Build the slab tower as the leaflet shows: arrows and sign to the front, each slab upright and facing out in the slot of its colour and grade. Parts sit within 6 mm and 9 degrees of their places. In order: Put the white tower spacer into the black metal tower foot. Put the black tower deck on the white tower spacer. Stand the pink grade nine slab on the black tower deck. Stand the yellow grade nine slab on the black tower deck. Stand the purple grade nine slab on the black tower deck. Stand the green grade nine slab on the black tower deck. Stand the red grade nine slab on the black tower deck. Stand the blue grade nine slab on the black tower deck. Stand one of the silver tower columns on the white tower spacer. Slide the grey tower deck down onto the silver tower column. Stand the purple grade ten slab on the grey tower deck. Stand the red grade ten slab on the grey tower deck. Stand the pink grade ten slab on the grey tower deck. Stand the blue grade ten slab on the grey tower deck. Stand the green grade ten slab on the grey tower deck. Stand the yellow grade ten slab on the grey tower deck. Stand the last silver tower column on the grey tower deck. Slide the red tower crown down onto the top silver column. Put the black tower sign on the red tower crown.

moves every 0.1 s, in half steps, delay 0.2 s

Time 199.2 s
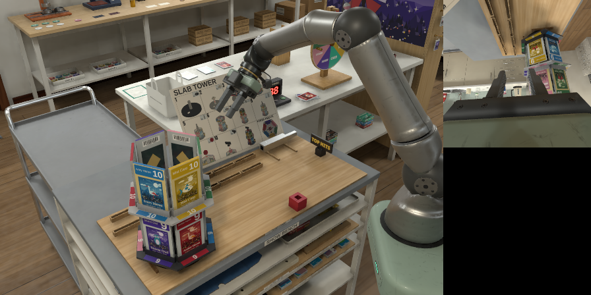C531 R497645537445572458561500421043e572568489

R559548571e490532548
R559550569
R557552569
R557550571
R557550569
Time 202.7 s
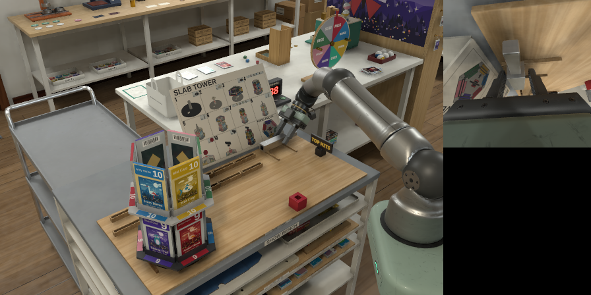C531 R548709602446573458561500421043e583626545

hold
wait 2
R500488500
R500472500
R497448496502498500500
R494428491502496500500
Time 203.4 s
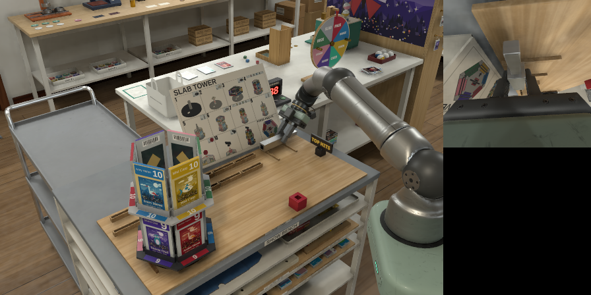C531 R548707602446573458561499421028e583626545

R488414476503492495500
R480410465506486491500
R471412452508480490500
R470418444510478488500e459430440
R467424441512476488500e458434432
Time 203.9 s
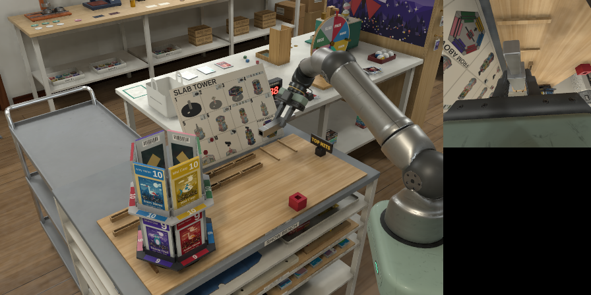C531 R545686596453578458567500426028e579610538

R462428436512474488500
R462432434514472487500
R460436432516472489500
R457438430518472489500
R457440430518472489500
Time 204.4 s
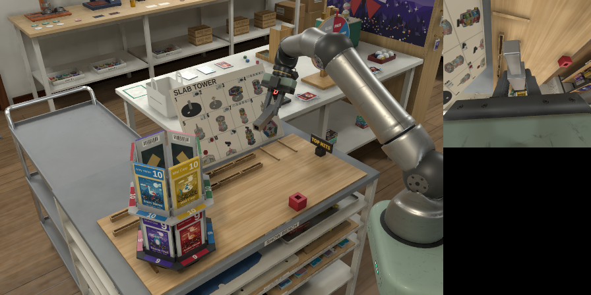C531 R535666579473587459583500444028e569591520

R457442430519470491500
R457444430521470492500
R455446429521472492500
R455446429521472492500
R455446431523472494500
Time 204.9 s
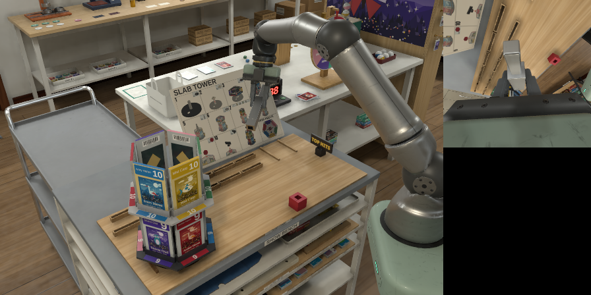C531 R523650559491596472595500469028e565577497

R455446431524474496500
R453446431526474497500e511472427
R453446431526474497500
R453444429526476499500
R453442431527478501500
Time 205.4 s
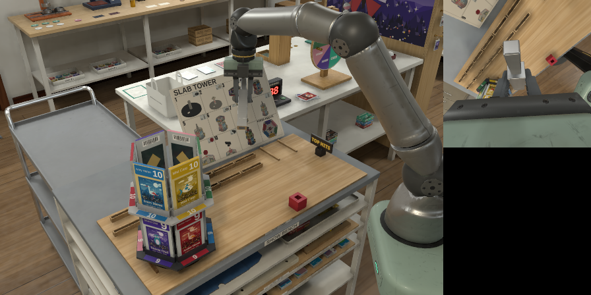C531 R510635540500600495600500495028e568567476

R453442431527480501500
R451444429529482503500
R451444429527482503500
R451442429525480504500
R449446428523480506500
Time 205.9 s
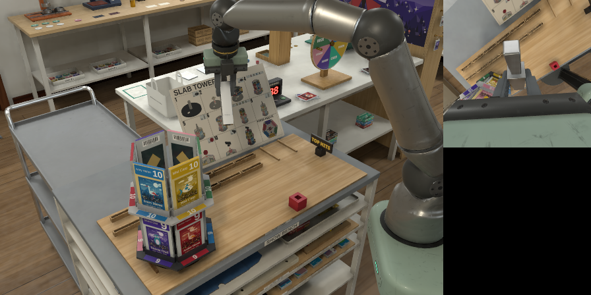C531 R497620521497598521599500515028e574561461

R446448424523480506500
R446452422524480508500
R443460421524478508500
R443472419524476510500
R443490419524476512500
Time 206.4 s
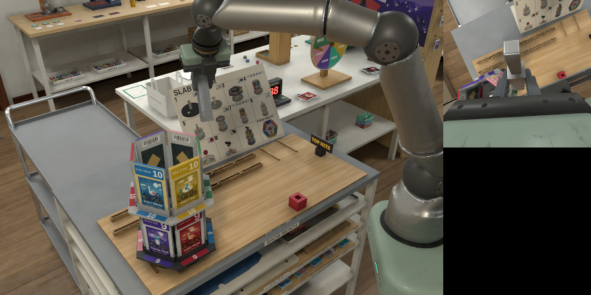C531 R482605500485590541594500534028e577560451

R445512418524478512500
R450534422522478512500
R455556431521478513500
R465570441517482513500
R476576457512486510500e498514456
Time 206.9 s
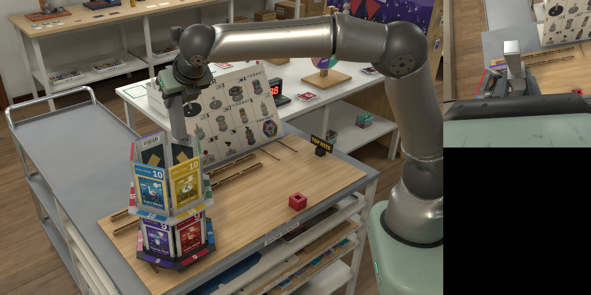C531 R467608478466576555585499553028e577562440

R485572472509490506500e493516461
R493554485e492512477
R499534496e494506491
R500516502
hold
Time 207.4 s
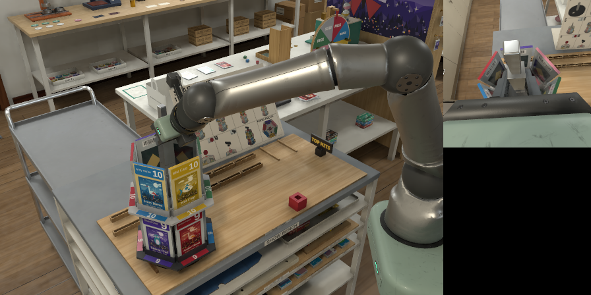C531 R462626469455568558579500561028e576566430

hold
hold
R500506502502500502500
R499512504
R500516502
R500518502
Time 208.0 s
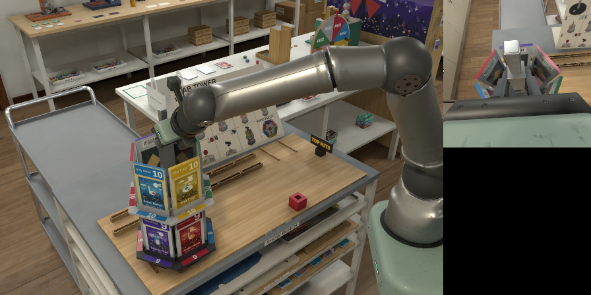C531 R462628470455568558579500561028e576566429

R500524500
R500528500
R500522502
R500512500
R502506500
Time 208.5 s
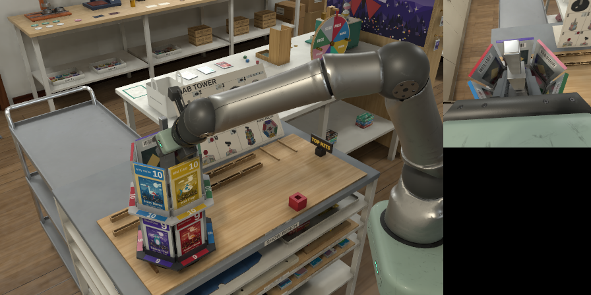C531 R462634470455568559579500561028e574568427

hold
R500498500
hold
hold
hold
R500500500500500500517
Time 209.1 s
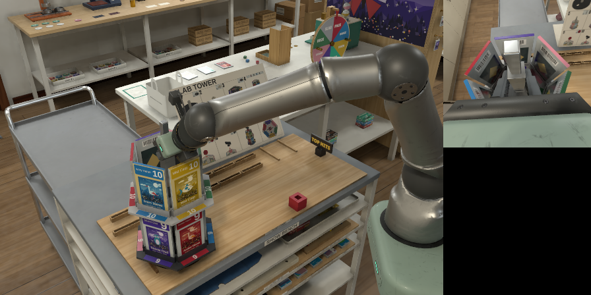C531 R462636470455568558579500561028e574568427

hold
hold
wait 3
R505492493
R512482486
R520470474
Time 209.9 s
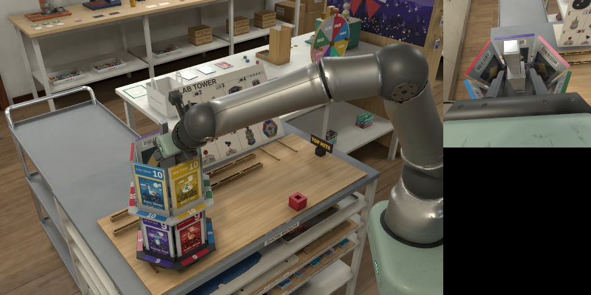C531 R462636470455568558579500561045e574568427

R525464469
R524472477500502498500
R521482492497504496500
R527486505491510494500
R541486515486518490500
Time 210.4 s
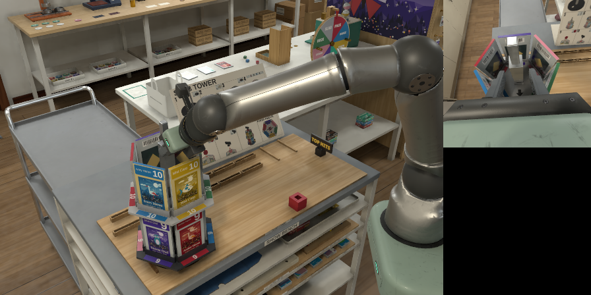C531 R467628464456568559579499561045e580564428

R551486524482522489500
R555490527478524488518
R560492532476526488500
R559496532476526488500
R557500535476526488500
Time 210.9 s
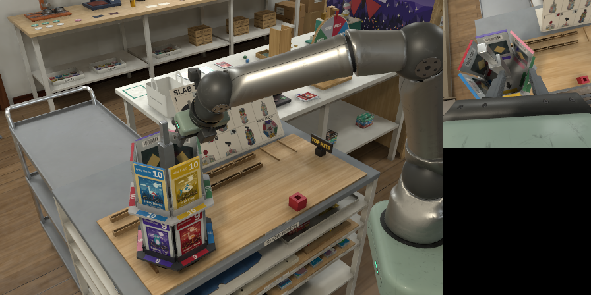C531 R479625469471579554588500547054e584560434

R555506537474524490500
R554514541472524493500
R552520544472524493500
R549530546472524493500
R548540551473524495500
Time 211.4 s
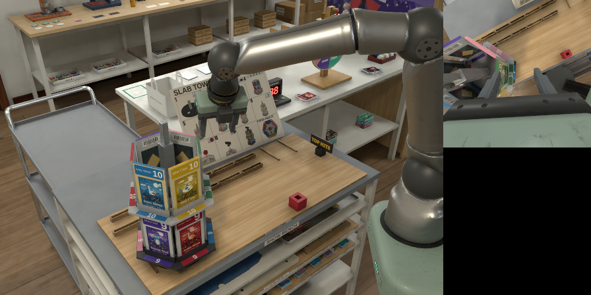C531 R495626479490592537597501525063e589557444

R549548556471524497500
R551552560471524499500
R554552562474524501500
R559552559474526501500
R562552550476528502500
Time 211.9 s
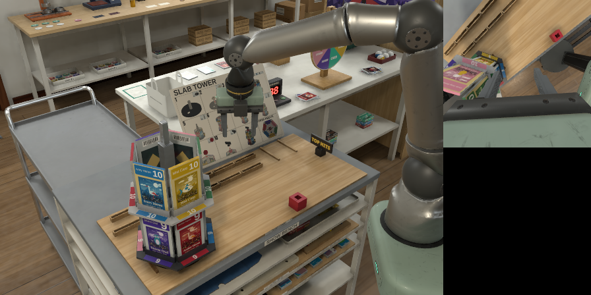C531 R508637493499599512600500502063e589555452

R562550540476528504500
R562552532476528504500
R561554526477528506500
R557558522477528508500
R556558521477526508500
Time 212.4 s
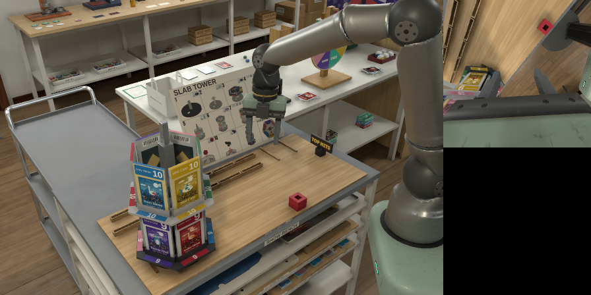C531 R525652506497599488597500475063e590555460

R554562519477526508500
R552562517479528510500
R552562517480528512500
R550564518480526514500
R548566516480526516500e453528555
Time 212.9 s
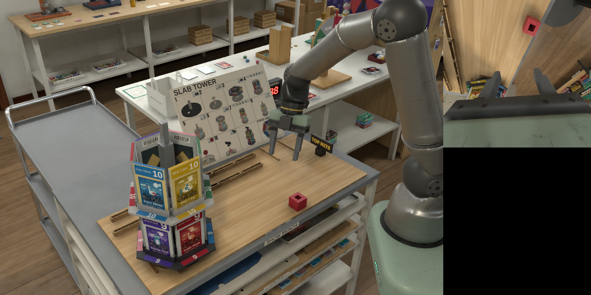C531 R541668511483594470587500451063e586557467

R547566514480526516500
R545568514481526518500
R543570513483526517500
R532564509486522515500
R519554503490518512500
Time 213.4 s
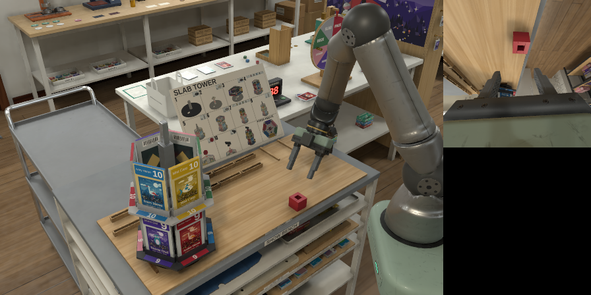C531 R554687515460582460572501430063e574566485

R508540497493510507500
R499526494498504502500
R495512497500502500500
R498504498
hold
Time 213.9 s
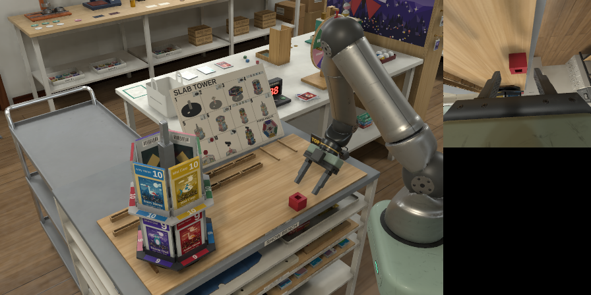C531 R558700516447575460561501421063e568577502

hold
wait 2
R497504494
R494510489
R487518484
R481526483
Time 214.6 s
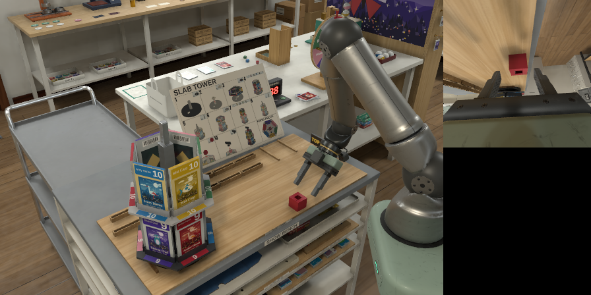C531 R558701515447575460561500421063e567577502

R479530483
R481528485
R486520488
R488514492
hold
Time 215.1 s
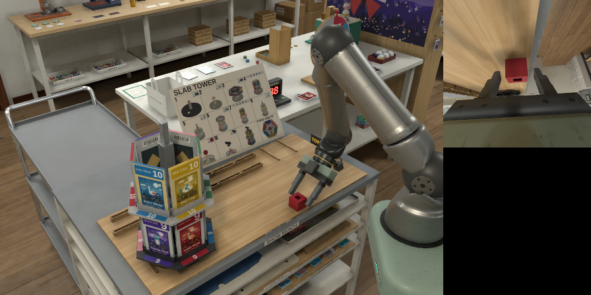C531 R553708511447574460561500421063e563582503

hold
R500500500500500500460
R500500500500500500460
R500500500500500500460
R500500500500500500490
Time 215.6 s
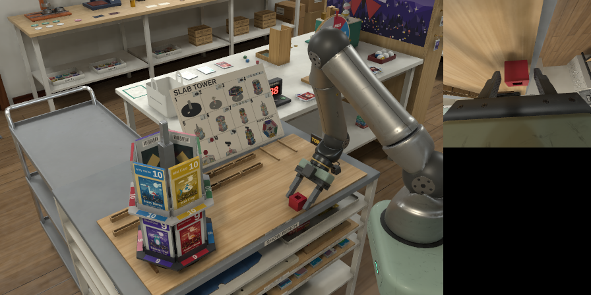C531 R552709510447575460561500421057e561583503

R500500500498500500490
R500500500498500500490
R500500500500500500500
hold
hold
hold
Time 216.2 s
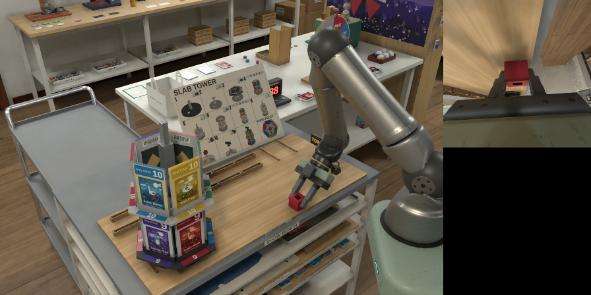C531 R551709510447574459561500421038e561583503

hold
R500488500e500492490
R500472500e509478480
R498450498e526458465
R496428499e544440450
R485410497e556430435
R473402495
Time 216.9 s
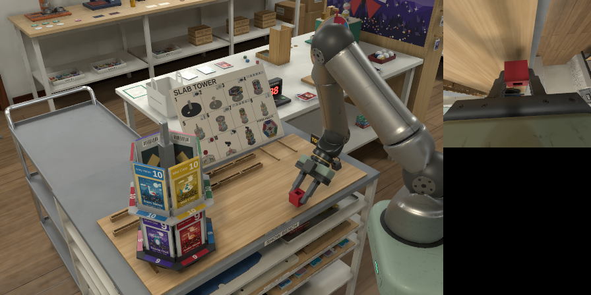C531 R551703510447574459561500421038e564578499

R460404493
R450406491
R441412488
R434418485
R428424484
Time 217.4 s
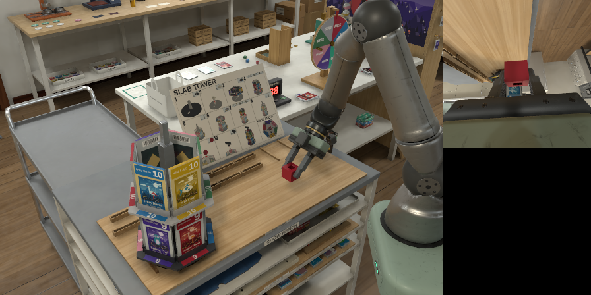C531 R543678508447575460561500421038e582560480

R422428485
R420430484
R422430481
R424428481
R425428479
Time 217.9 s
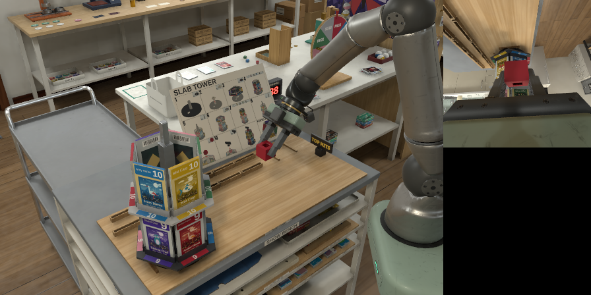C531 R523657504447575459561500421038e592555470

R431422478
R440416480
R448410481
R450408480
R446414473
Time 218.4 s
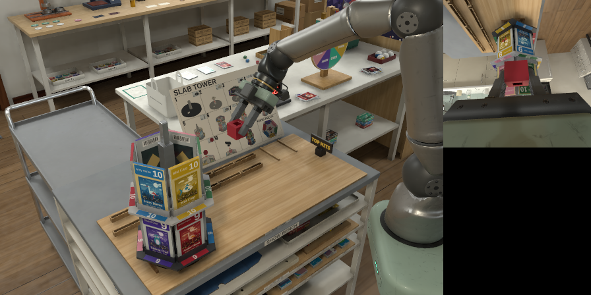C531 R503635498447575460561500421038e594554466

R441424466
R433436453
R427448444
R424460438
R423470434e453516478
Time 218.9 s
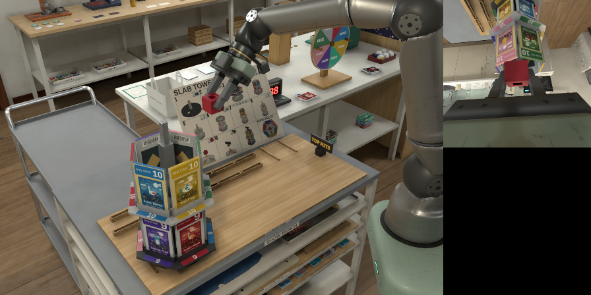C531 R487613490447575460561500421038e592554464

R425476434
R430482437
R445488453
R462496466
R480504479
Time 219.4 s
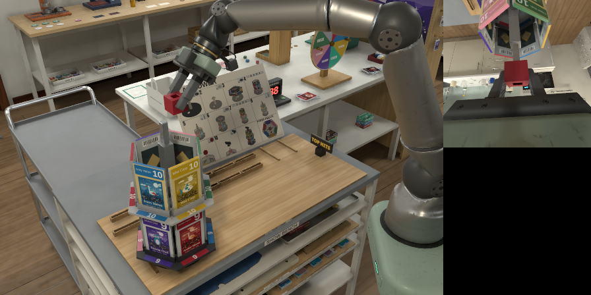C531 R467605472447575460561500421038e580559459

R493512493
hold
hold
hold
R500510502500498500500
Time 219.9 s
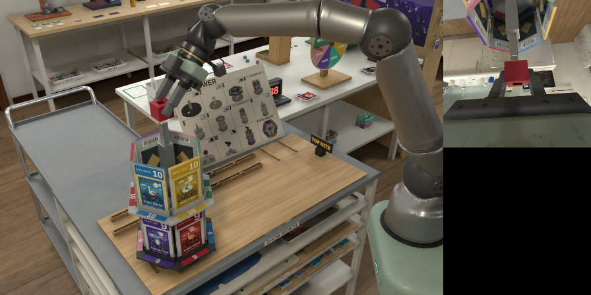C531 R461606467447574459561500421038e576561457

R499520504
R499522504
R500520502
R500526502
R500534502
